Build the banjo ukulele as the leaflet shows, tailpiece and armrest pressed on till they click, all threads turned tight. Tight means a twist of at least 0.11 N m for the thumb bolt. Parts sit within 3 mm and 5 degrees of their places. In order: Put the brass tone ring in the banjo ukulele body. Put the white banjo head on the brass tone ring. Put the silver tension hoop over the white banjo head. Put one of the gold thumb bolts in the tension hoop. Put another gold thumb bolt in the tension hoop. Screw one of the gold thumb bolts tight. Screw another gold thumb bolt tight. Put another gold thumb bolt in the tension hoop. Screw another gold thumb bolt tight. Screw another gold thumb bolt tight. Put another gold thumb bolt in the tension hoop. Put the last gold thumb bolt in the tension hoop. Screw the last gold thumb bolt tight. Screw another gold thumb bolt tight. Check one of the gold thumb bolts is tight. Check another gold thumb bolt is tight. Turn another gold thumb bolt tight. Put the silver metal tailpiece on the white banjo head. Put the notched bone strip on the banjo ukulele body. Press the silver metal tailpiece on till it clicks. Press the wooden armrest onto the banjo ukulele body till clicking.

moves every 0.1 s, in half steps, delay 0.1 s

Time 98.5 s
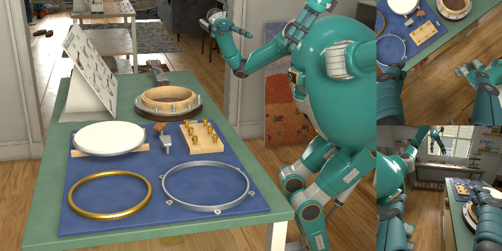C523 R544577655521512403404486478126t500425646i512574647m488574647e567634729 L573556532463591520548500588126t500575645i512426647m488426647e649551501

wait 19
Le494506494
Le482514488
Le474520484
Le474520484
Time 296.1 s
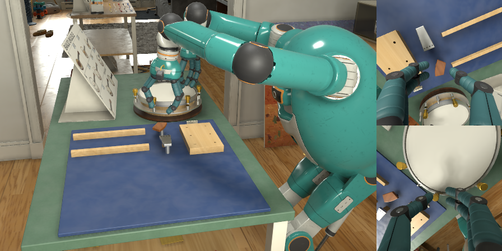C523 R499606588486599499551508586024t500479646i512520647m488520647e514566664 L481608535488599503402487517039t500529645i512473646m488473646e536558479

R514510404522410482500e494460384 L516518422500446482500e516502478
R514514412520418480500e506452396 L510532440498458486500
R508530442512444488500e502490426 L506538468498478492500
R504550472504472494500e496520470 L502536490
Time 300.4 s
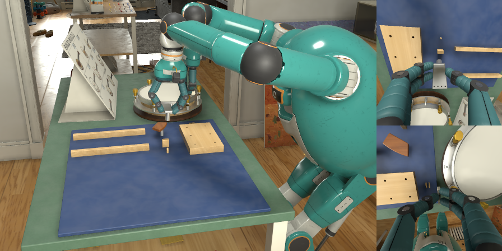C523 R501604576493599508483491598000t500491645i512508646m488508646e512558642 L485607534490599502402490482020t500519645i512482646m488482646e540557475

R474498600494500512500e522496608 L502498608502502508500
R474498600494500512500 L502500606500502500500e460486578
R474498602496502510500 L502502606498502492500
R474498602496502510500 L502502606498502486500
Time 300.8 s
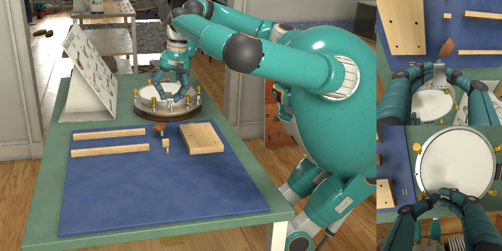C523 R494604601483598503485494599000t500491645i512508646m488508646e519558671 L486607561487599503402488484020t500519645i512482646m488482646e529554494

R474498600496500508500 L500506602498502482500
R472498600498500506500 L500508590496502482500
R472500600498500504500 L502518560498502488500
R474500600 L500526530500500494500
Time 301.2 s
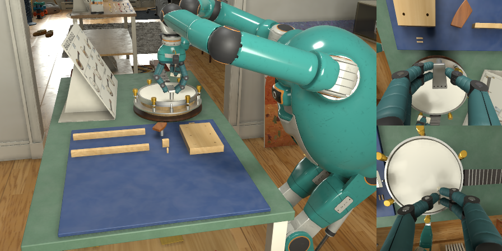C523 R489603620478598501485496599000t500491645i512508646m488508646e527560686 L486608578499600500401499485020t500519645i512482646m488482646e524555511

R474500600 L500520510
R472500600502502498500e552496548
R472500600504502496500
R472500598504502494500
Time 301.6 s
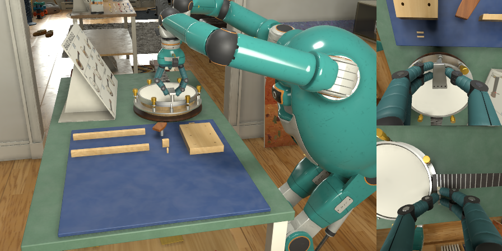C523 R483603645479598501486496599000t500491645i512508646m488508646e541560701 L486611581500600500401500485020t500519645i512482646m488482646e523558515

R472502600504502490500
R472502600506502490500
R472502600506502490500
R472504598508502488500
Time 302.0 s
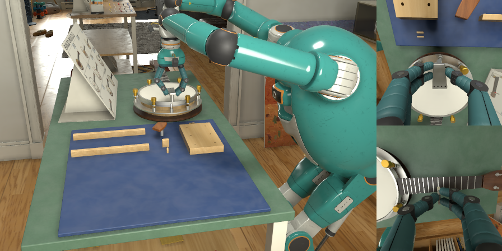C523 R478604664485599504487494599000t500491645i512508646m488508646e545561704 L486611581500600501401500485020t500519645i512482646m488482646e523558515

R472502598508502486500
R474504596506502486500
R476508586506502490500
R480514570506500492500
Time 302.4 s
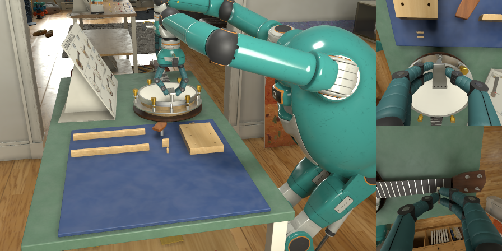C523 R472604686495600508487491599000t500491644i512508646m488508646e544563704 L486611581500600501401500485020t500519645i512482646m488482646e523558515

R488524542504500496500 Li500510497m500512496
R496532516
R500522504
Re502492500 L500500500
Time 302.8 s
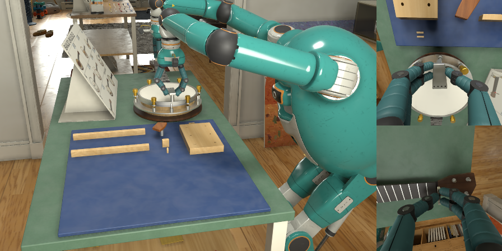C523 R470610694498599510487490599000t500491644i512508646m488508646e542565703 L486611581500600501401500485020t500519645i512482646m488482646e523558515

R500500498
hold
hold
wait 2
L500502500502504502500
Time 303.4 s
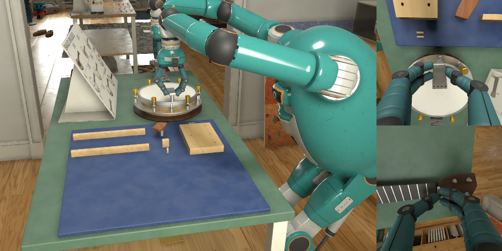C523 R470610694498599510487489599000t500491644i512508646m488508646e543564703 L486611581500600501401500485020t500519645i512482646m488482646e523558515

L498506498510508504500
L498508496514510504500
L498506496512510502500
L498506500506506502500
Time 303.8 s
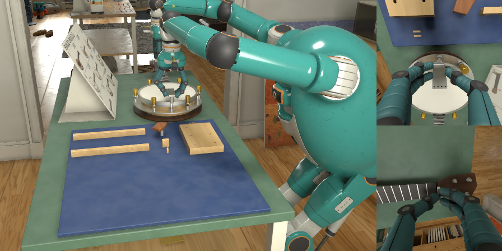C523 R470610694498599510487489599000t500491644i512508646m488508646e543564703 L486613580498600507400499491020t500519645i512482646m488482646e523559511

L500510502
L500512500502502500500
L500510498
L500510500500500500500
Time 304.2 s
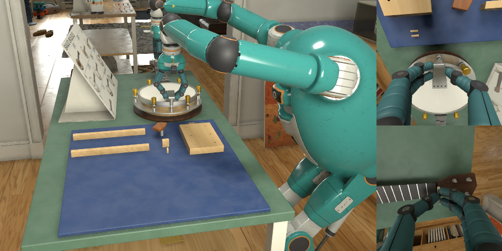C523 R470610694498599510487489599000t500491644i512508646m488508646e543564703 L486615580498599510400498493020t500519645i512482646m488482646e523561509

L500510500
L500510500
L498510500
L500508500
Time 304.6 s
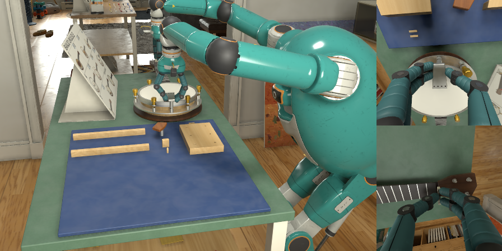C523 R470610694498599510487489599000t500491644i512508646m488508646e543564703 L486617580498600510400498493020t500519645i512482646m488482646e523562509

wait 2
Lt500490496i500507498m500509497
Lt500497499i500502500m500503499
Lt500501500i500499500m500499500
Lt500502500i500498500m500498500
L498502500m500498500
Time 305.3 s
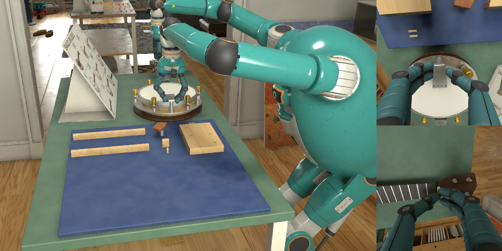C523 R470610694498599510487489599000t500491644i512508646m488508646e543564703 L486618580498600509400498493023t500521645i512481646m488480646e523562509

Li500499500
L500500500500498500500
L500490498494494498500
L500478494488490496500
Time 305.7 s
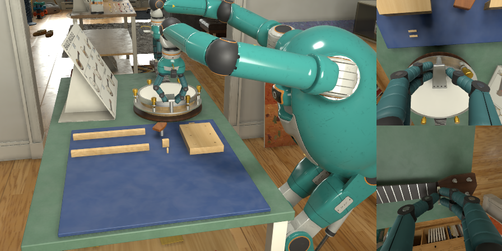C523 R470610694498599510487489599000t500491644i512508646m488508646e543564703 L486617580498600508400499491025t500522645i512480646m488479646e523562510

Rm500489495 L500476496488490496500
L502480498490492498500i500499500m500499500
L500490498t500501500i500498500
L500496498498498500500
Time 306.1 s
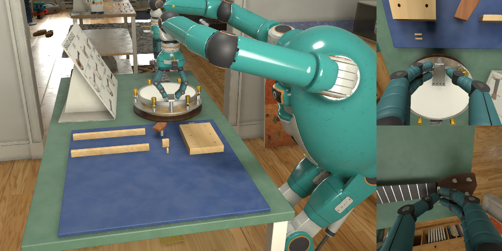C523 R470610694498599510487489599000t500491645i512509646m488508646e543564703 L486613579500600501401500485025t500522645i512480646m488479646e523559513

Lt500501501
Lt500497501i500503501m500503501
Lm500504501
Lt500495500i500504500m500504500
Lt500495500i500506500m500506500
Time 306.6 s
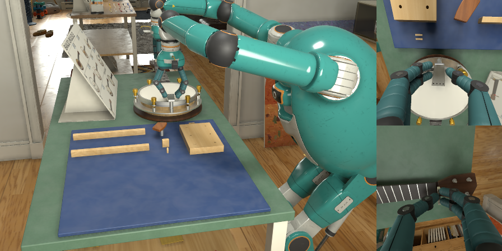C523 R470610694498599510487489599000t500491645i512509646m488508646e543564703 L486613579500600500401500485023t500521646i512480647m488480647e523559514

Lt500495500i500506500m500506500
Lt500495500i500505500m500505500
Lt500495500i500506500m500506500
Lt500496499i500504499m500503499
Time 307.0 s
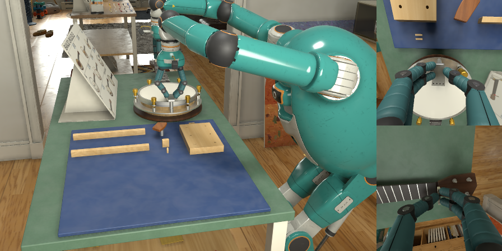C523 R470610694498599510487489599000t500491645i512509646m488508646e543564703 L486613579500600500401500485012t500515646i512486647m488486647e523559514

Lt500488495i500510496m500510496
Lt500496499i500504499m500504499
L500502500t500491496i500507497m500508497
L500508500t500502501i500499501m500499501
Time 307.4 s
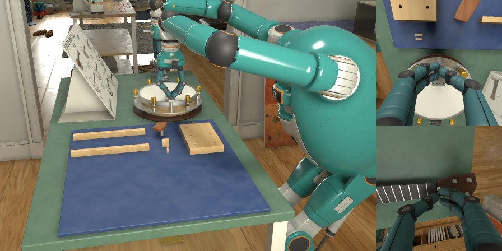C523 R470610694498599510487489599000t500491645i512509646m488508646e543564703 L486613579500600500401500485000t500506643i512494645m488494645e523559514

L500514500t500505503i500497502m500496502
L500514500i500496502
L500514500t500504502
L500518500i500496502
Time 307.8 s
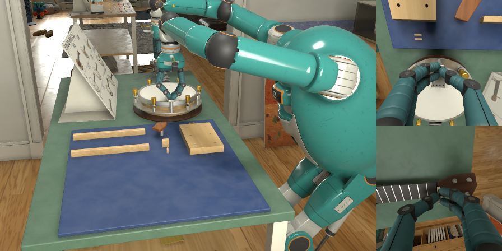C523 R470610694498599510487489599000t500491645i512509646m488508646e543564703 L486614579500600501401500485000t500507644i512494645m488493645e523559514

R498502500 L500522500t500505502m500496502
L498526500t500506502i500495502m500495502
L498528500t500507503i500494503
L498528500m500494503
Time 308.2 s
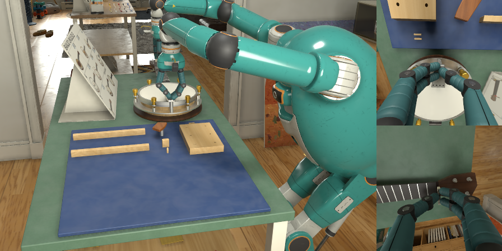C523 R470610694497599510487489599000t500491645i512509646m488508646e543564703 L486615579499600501401499485000t500507644i512493645m488493645e523560513

Lt500508504i500493503m500493503
Lt500509504
Li500492504m500492504
L498522500498502498500t500515505i500486504m500487504
L498498498498510498500t500527504i500475503m500476503
L498472494498522498500t500539502i500463502m500464502
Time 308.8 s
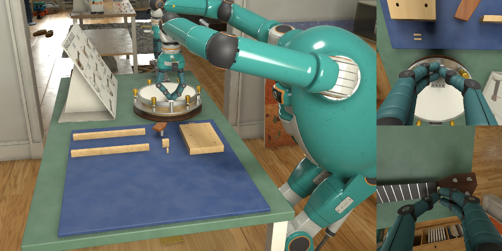C523 R470610694498599510487489599000t500491645i512509646m488508646e543564703 L486614579499600500401499486001t500510644i512491646m488491646e523560514

L496464484500552498500t500526499i500469499m500466499
L496472474500580500500t500505498i500492498m500490498
L494492470500592500500t500493499i500505499m500505499
L492498468500596500500i500509500m500510500
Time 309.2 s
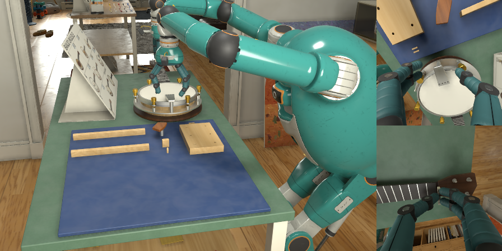C523 R470610694497599510487489599000t500491645i512509646m488508646e543564703 L485609575500600500405500531061t500539646i512461646m488460647e523558512

L492500470500596500500t500495500i500506500m500507500
L492500470500596500500e504506476
L492500470500596500500e504504478
L492500470500596500500e502508480
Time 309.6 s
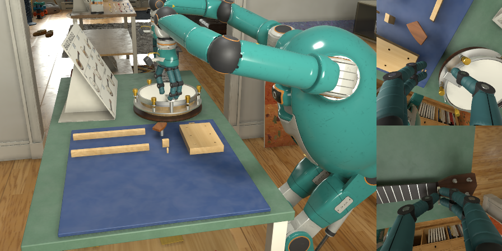C523 R470610694498599510487489599000t500491645i512509646m488508646e543564703 L483609568500600500449500586047t500532646i512468647m488468647e524560507

L492500472500596500500e502508482
L492500472500596500500
L494502470498596500500
L494500470498596500500
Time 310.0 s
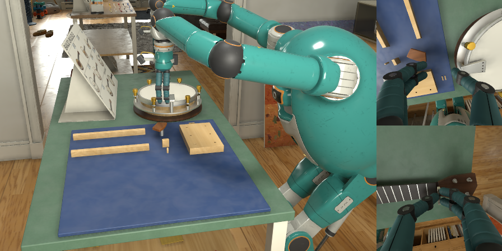C523 R470610694498599510487489599000t500491645i512509646m488508646e543564703 L481609562500600500519500598046t500532646i512468647m488468647e524562502

L492500470500596500500
L490500470500596500500
L492500470500596500500
L494500470500594500500
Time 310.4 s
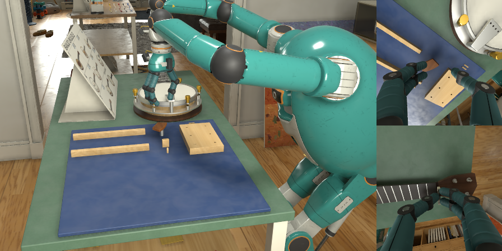C523 R470610694498599510487489599000t500491645i512509646m488508646e543564703 L480609555500600500579500561046t500532646i512468647m488468647e525564498

L492502470500594500500
L492506472498594500500
L492514474498588500500
L494524476500576500500e504508484
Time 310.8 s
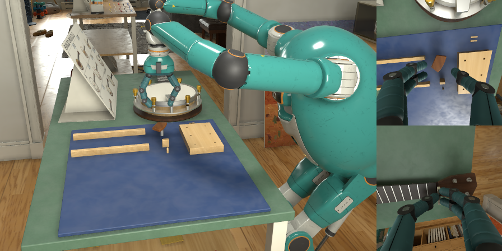C523 R470610694498599510487489599000t500491645i512509646m488508646e543564703 L478610549500600500600500495046t500532646i512468647m488468647e526566494

L496534486500548498500
L498538496500518500500
L500528500
hold
